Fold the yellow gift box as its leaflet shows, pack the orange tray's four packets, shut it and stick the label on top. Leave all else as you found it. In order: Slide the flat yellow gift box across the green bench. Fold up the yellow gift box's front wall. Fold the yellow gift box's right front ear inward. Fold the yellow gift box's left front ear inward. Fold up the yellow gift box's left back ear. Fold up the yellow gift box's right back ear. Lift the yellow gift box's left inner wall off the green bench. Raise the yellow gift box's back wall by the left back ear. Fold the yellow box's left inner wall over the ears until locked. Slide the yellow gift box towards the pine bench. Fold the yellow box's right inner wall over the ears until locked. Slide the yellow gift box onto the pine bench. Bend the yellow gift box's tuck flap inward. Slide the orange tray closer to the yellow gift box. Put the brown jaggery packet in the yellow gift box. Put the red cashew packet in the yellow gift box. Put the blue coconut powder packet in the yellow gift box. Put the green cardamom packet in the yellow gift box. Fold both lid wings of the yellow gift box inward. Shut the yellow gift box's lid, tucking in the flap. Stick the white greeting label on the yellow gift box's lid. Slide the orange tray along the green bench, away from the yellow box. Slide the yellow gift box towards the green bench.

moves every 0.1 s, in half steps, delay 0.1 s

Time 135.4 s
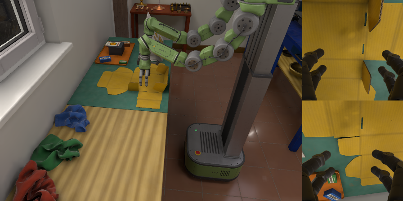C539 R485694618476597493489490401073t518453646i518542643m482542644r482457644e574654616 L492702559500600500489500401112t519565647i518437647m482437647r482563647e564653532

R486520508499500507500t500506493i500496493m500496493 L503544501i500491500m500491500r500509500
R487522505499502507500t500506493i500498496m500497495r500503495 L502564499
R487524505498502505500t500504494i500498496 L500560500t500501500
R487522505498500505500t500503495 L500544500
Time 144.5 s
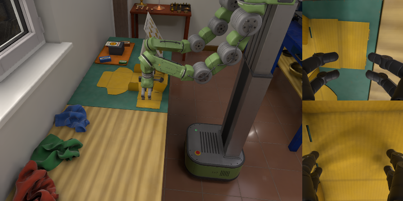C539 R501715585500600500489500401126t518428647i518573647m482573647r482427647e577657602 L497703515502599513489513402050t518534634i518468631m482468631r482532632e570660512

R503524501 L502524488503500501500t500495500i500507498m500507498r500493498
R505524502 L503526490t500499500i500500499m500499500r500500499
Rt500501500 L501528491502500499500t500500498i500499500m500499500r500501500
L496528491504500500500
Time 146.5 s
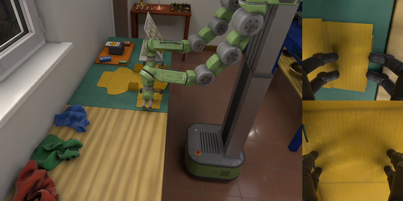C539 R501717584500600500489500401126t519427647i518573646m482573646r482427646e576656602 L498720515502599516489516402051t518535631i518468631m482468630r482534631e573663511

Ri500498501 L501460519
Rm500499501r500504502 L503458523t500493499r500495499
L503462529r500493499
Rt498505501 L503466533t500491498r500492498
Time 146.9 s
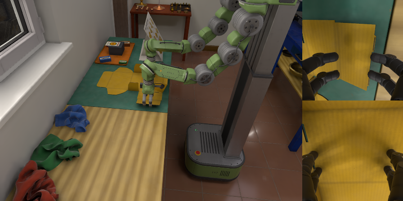C539 R501717584500600500489500401126t519426647i518573646m482573646r482427646e576657602 L498712518501599516489516402053t518538633i518468631m482468630r482537632e573663512

Ri500498501 L502470538t501490498r500491498
L504476537t501490498r500491498
Rt499505502 L500496511t500490499r500492499
Rt499505502 L497518477r500494499
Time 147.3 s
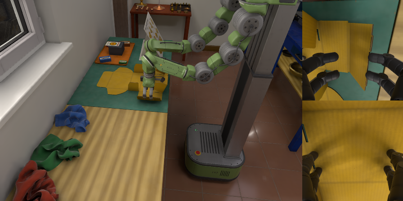C539 R501717584499600500489500401126t518427646i518573646m482573647r482427647e576657602 L499704523501599516488516402047t519532630i518468631m482468630r482531630e572661514

Rt499505502 L496524458t500495500r500497500
Ri500497502m500498501 L495524457t500497500r500499500
Rt499505502 L495530465t500503500r500504501
Ri500496502 L495540478t500505500
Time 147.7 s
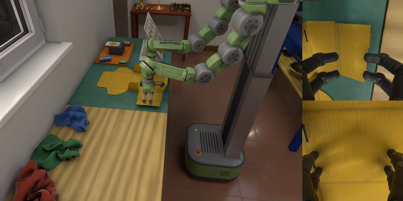C539 R501717585499600500489500401126t518427647i518574647m482573647r482428647e576657602 L498709514502598517489517402042t519526630i518468631m482468630r482527630e572661511

L497550488t500505500r500504501
Ri500496501 L498550494
L499534498
Rm500497500 Lr500501500
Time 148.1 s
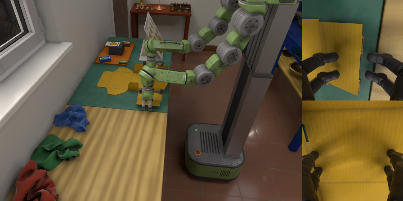C539 R501717585499600500489500401126t518427647i518573647m482573647r482428647e576657602 L498719512502598517489518402047t519531630i518468631m482468630r482531631e572663510

Ri500495501r500503501
hold
Rm500497501
Ri500495502 L498504505
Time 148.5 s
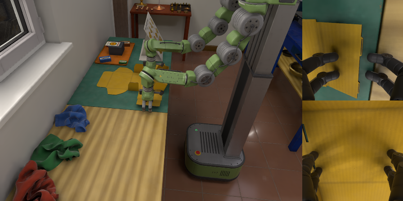C539 R501717584499600500489500401126t518427647i518573646m482573646r482427647e576657602 L498720512502598517489517402047t519531630i518468631m482468630r482532631e573663510

Rm500497502 L500508511
Rt500506502 L502506525
Ri500495503 L504500535
L502486532
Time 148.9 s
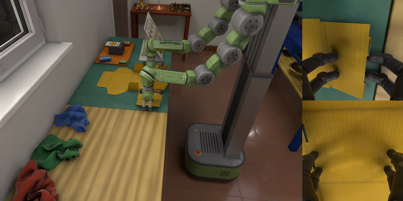C539 R501717584499600500489500401126t518427647i518573646m482573646r482427647e576657602 L498720515502599517489517402047t519532630i518468631m482468630r482532630e573663510

L500470522t500498500i500502500m500502500r500498500
Ri500494502 L500458517i500505499m500504499r500495499
L501454519t500494499i500510497m500509498r500490497
L500450522t500491497i500514495m500513496r500486495
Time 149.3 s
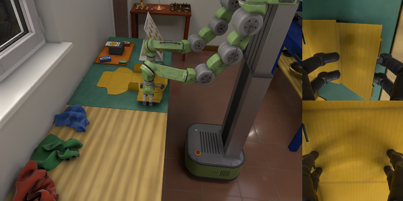C539 R501717584499600500489500401126t519427647i518573647m482573647r482427647e576657602 L499713520501599517489517402043t519530630i518471630m482471630r482530630e574663512

L502448525i500510497
L502450532i500507498m500507498
Rt499507501 L502454536t500496500i500504500m500504500r500494500
L503458540t500496500i500504500m500504500r500495500
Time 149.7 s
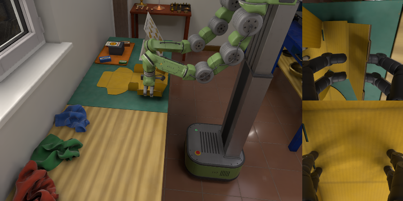C539 R501717584499600500489500401126t519427647i518573647m482573647r482427647e576657602 L499702525501599517489517402023t519522628i518483626m482482626r482519627e573660514

Re504504500 L503460544t500499501i500501501m500501501r500497501e491490515
Rt499506502 L504464546t500501503i500495504m500495504r500504504e493488516
Re504500500 L503468549t500500503i500496504m500496504r500504504e498478516
Rt499506503e504506500 L504474552r500502502e500472517
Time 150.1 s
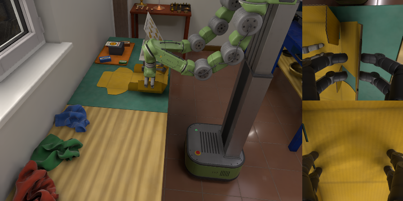C539 R501717584499600500489500401126t518427646i518573647m482573647r482427646e576656602 L500694535501599517489517402021t519520630i518483629m482482629r482519630e572658517

Ri500493502e504510500 L506480556t500502500i500496501m500497501r500502500e501476519
Re504510500 L506486556i500497500e501484519
L505492554t500503500
L505498554
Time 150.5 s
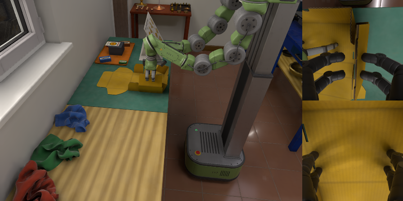C539 R501717584499600500489500401126t518427647i518573646m482573647r482427647e576656602 L502689546502599517489517402027t519522630i518479631m482479631r482522631e572653521

L504498546503500501500
L503490497512498502500t500499500r500499500
L498482447517498506500
L483482438517498510500
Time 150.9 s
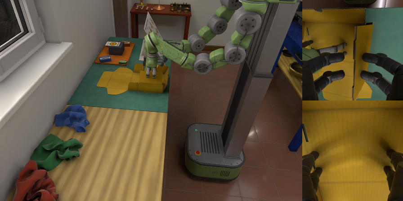C539 R501717584499600500489500401126t518428647i518573646m482573647r482427647e576657601 L503687550500598522489522403029t519523631i518478630m482478631r482522631e572652523

Rr500503502 L464488459510498513500
Rt500506502 L436500496496496517500
Ri500494503 L412508527484496519500
Rr500504501 L401510543479496522500
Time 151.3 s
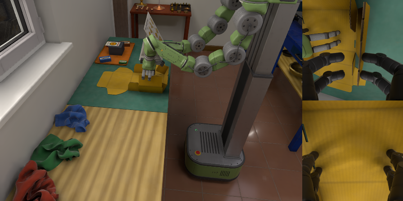C539 R501717584499600500489500401126t518427647i518573646m482572647r482427647e576657602 L493686544489596525489524403028t519522631i518478630m482478631r482522631e571654519

L401512543479496524500t499499499
L410524533481496523500
L421536524482498520500
Ri500493502 L432550513486498519500
